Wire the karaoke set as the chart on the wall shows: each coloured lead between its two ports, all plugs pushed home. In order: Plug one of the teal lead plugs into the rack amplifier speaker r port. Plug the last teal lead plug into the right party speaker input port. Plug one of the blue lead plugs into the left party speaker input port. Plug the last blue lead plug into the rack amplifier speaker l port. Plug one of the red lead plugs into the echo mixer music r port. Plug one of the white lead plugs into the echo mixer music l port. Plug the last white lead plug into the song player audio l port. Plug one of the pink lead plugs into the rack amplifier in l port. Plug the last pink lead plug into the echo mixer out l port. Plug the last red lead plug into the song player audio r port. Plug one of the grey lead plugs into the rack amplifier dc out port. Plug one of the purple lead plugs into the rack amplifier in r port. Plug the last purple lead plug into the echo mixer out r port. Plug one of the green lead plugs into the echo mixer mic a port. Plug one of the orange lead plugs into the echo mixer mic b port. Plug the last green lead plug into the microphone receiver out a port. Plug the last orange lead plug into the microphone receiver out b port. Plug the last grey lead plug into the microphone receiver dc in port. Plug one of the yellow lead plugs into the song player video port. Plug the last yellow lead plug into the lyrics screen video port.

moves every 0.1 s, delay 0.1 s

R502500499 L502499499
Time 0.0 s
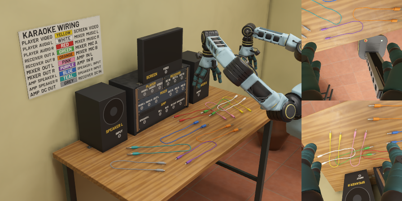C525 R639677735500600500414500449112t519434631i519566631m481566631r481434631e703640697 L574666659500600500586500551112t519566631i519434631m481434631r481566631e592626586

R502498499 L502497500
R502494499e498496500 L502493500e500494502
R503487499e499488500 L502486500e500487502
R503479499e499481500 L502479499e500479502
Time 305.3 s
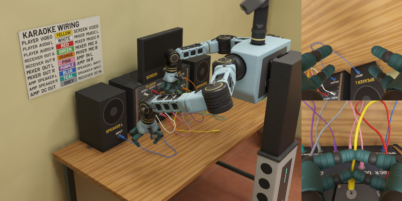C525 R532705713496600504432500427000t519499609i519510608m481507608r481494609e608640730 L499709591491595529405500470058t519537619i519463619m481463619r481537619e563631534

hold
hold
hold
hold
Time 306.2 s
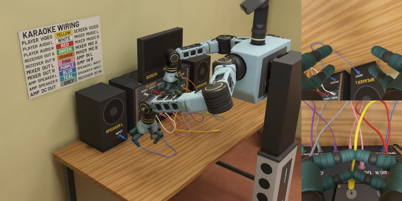C525 R532705713496600504432500426000t519499609i519510608m481507608r481494609e608640730 L499709591491595529405500470058t519537619i519463619m481463619r481537619e563631534

R499500506500494501500
R498500506
R497499506
R497497505
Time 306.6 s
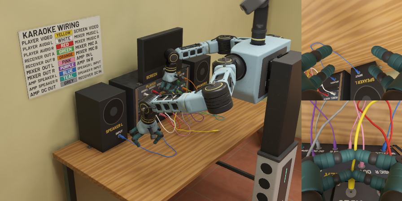C525 R530705716496600503437500423000t519499609i519510608m481507608r481494609e608640729 L499709591491595529405500470058t519537619i519463619m481463619r481537619e563631534

R497496504
R496496504t500506495i500492494m500491493r500509493
R495497505t500508494i500490493m500489492r500511491
R495498507t500509493i500488491m500487490r500513489
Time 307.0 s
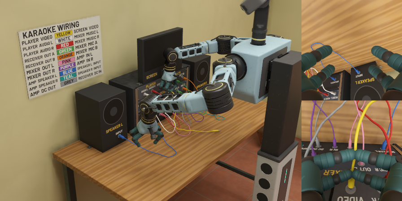C525 R529704716496600503437500422000t519499609i519510608m481507609r481494609e607640728 L499709591491595529405500470058t519537619i519463619m481463619r481537619e563631534

R495499507t500510491i500486489m500486488r500515487
R494499508t500511490i500484487m500484486r500516485
R493499509t500512488i500483485m500482483r500518482
R492499510
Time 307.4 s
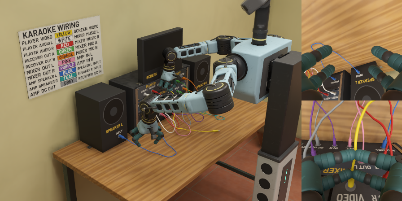C525 R528704717496600503437500422000t519499609i519510608m481507609r481494609e606640727 L499708590491595529405500470058t519537619i519463619m481463619r481537619e563631534

R492500509
R493500509
hold
R495501507
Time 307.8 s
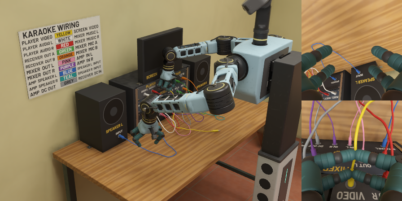C525 R528703718495600503437500422000t519500609i519510608m481507609r481493610e605640725 L500708590490595529405500470058t519537619i519463619m481463619r481537619e563631534

R497501505
R499501504
R500501503
R501501502
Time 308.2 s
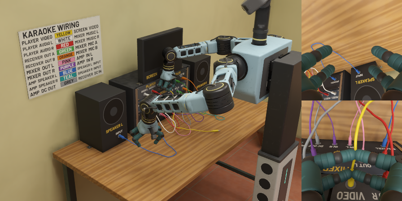C525 R528704718495600504437500423000t519500609i519510608m481507609r481493610e605640727 L499709591491595529405500470058t519537619i519463619m481463619r481537619e563631534

hold
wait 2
R500500502
Rt500506492i500488489m500487488r500513486
Rt500491498i500500497m500501496r500499495
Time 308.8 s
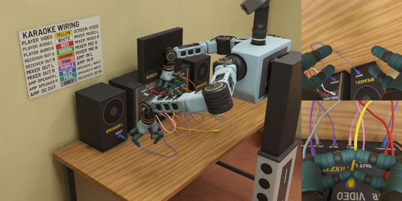C525 R528704718495600504437500422000t519499609i519510608m481507608r481493610e606640727 L499709591491595529405500470058t519537619i519463619m481463619r481537619e563631534

R500499502t500482500i500512501m500514500r500485499
R504493499t500479501i500516503m500518501r500482500
R510484493500502500500t500481502i500516503m500517503r500481502
R523473479500510499500t500491501i500508502m500509502r500490501e509484515
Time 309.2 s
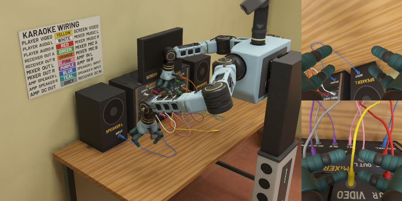C525 R528703718495600503437500423023t519481609i519520608m481519608r481481609e606640727 L499709591491595529405500470058t519537619i519463619m481463619r481537619e563631534

R535466466500521499500i500503500r500497500e514482519
R548479457499536499500e517487521
R557499455499549499500
R562524463498558498500
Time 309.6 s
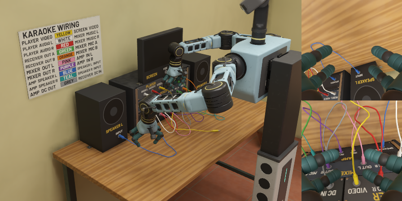C525 R541695705496600505414500448034t519475609i519525609m481525610r481475609e612635735 L499709591491595529405500470058t519537619i519463619m481463619r481537619e563631534

R563540473498562498500m500500499
R563551482497563499500
R562555487497563499500
R562557489498563500500e533534515
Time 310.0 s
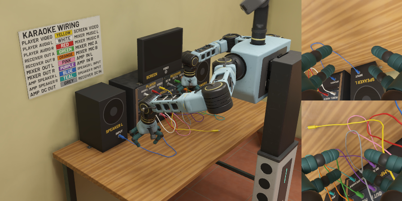C525 R561710697500600504401499517033t519475609i519525609m481525609r481475609e621643742 L499709591491595529405500470058t519537619i519463619m481463619r481537619e563631534

R562557491498563500500e535533513
R561559494498563500500e538534510
R556561496498563501500
R541567499499558501500
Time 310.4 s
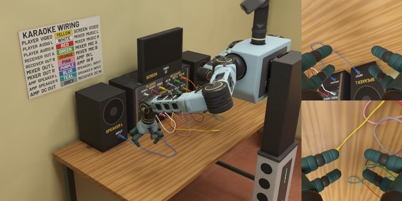C525 R578727695501600502430500572033t519475609i519525609m481525609r481475609e630652745 L499709591491595529405500470058t519537619i519463619m481463619r481537619e563631534

R524569502499551501500
R511560503500535501500
R505544502500520501500e504520490
R502525501e500510494
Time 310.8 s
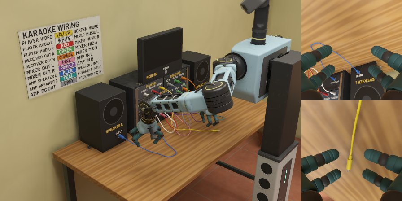C525 R586748695501600500477500597033t519475609i519525609m481525609r481475609e639665743 L499709591491595529405500470058t519537619i519463619m481463619r481537619e563631534

hold
hold
hold
hold
R501505500500501500500t500505500i500495500m500495500r500505500
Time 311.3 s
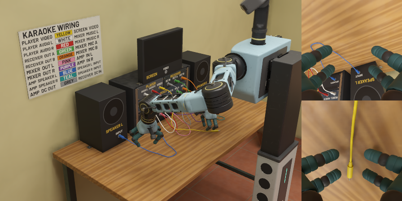C525 R586753696501600500481500598033t519475609i519525609m481525609r481475609e639667741 L499709591491595529405500470058t519537619i519463619m481463619r481537619e563631534

R501509500500503501500
R501513500500505501500t500505500i500495500m500495500r500505500
R501515500499506502500t500505500i500495500m500495500r500505500
R501515500t500505500i500495500m500495500r500505500
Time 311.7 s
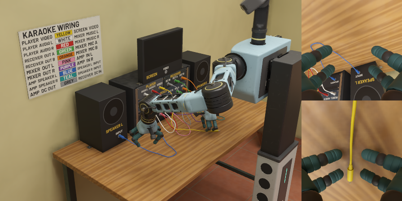C525 R586755696500600500483500599025t519480609i519521609m481520609r481479609e639669740 L499709591491595529405500470058t519537619i519463619m481463619r481537619e563631534

R501513500500503501500t500505500i500495500m500495500r500505500
R501509500t500505500i500495500m500495500r500505500
R501506500t500505500i500495500m500495500r500505500
Rt500505500i500495500r500504500
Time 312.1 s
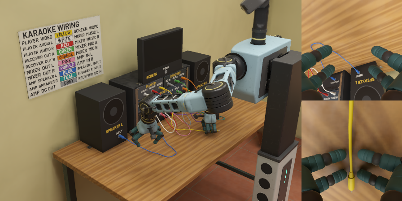C525 R586759695499600500488500599013t519486609i519515609m481515608r481485609e640671739 L499709591491595529405500470058t519537619i519463619m481463619r481537619e563631534

Rt500504501i500496501m500496501r500504501
Rt500504501i500496501m500496501r500504501
Rt500504501i500496501
Rt500504501i500496501m500501501r500499501
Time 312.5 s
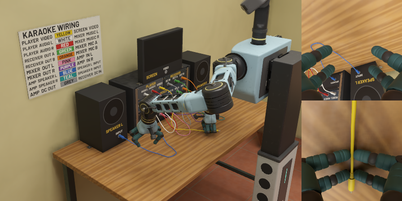C525 R586759695499600500488500599001t519492608i519510608m481510608r481490608e640671739 L499709591491595529405500470058t519537619i519463619m481463619r481537619e563631534

Rt500500501i500500501m500500501r500500501
Rt500505497i500492495m500493496r500507496
Rt500509492i500486488m500486489r500514489
Rt500512489i500482483m500482484r500518484
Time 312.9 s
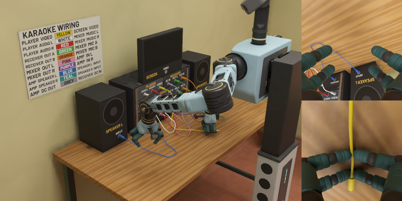C525 R586759695499600500488500599000t519493609i519509609m481509608r481491608e640671739 L499709591491595529405500470058t519537619i519463619m481463619r481537619e563631534

Ri500483485r500516486
R502499501m500484487
R502494501t500510493i500485488m500486489r500514489
R502486501t500508495i500487491m500488492r500511492
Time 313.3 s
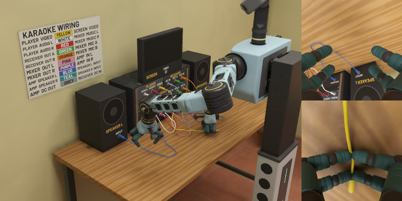C525 R586759695499600500488500599000t519494607i519508607m481507606r481493606e640671739 L499709591491595529405500470058t519537619i519463619m481463619r481537619e563631534

R501477501500499501500t500507495i500489492m500491494r500510493
R496461502500493500500t500508494i500488491m500490492r500511492e497480512
R490447504500484500500t500508494i500488491m500490493r500510492e491472514
R483436506500469499500t500509493i500487489m500489491r500512490e485463515
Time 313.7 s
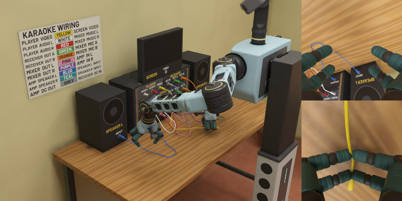C525 R585751696499600500484500599000t519493608i519508608m481507607r481493607e640666742 L499709591491595529405500470058t519537619i519463619m481463619r481537619e563631534

R478430507500457498500i500486489m500488490
R475427508501449498500t500510492i500485488r500513489
R474426509501445498500m500487489
R475426511501444498500i500485487r500514488
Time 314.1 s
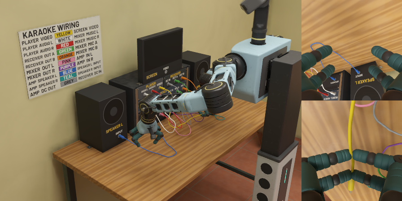C525 R579731698499600500447500585000t519493608i519508608m481506607r481493607e635656746 L499709591491595529405500470058t519537619i519463619m481463619r481537619e563631534

R475426512501444498500t500511491i500484486m500486488r500514487
R474428514502444499500r500515487e483457500
R471430517502444499500t500511490i500483485m500485486r500515486
R467433521502444499500t500512490
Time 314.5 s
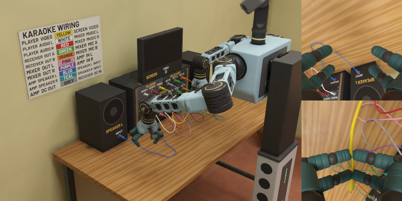C525 R570707702500600501407499538000t519493608i519508608m481507607r481494607e630642747 L499709591491595529405500470058t519537619i519463619m481463619r481537619e563631534

R464436524502444499500
R460440527501444500500
R457448530501445501500m500484486
R457471534501449501500i500484485r500516486
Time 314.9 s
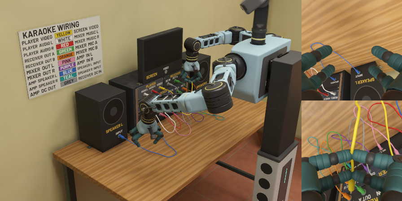C525 R556684711499600503406500467000t519495607i519506608m481507607r481494607e624630745 L499709591491595529405500470058t519537619i519463619m481463619r481537619e563631534

R459496534502456501500e480495485
R469514528502470501500
R480520519501483501500
R491515510501493502500r500516485
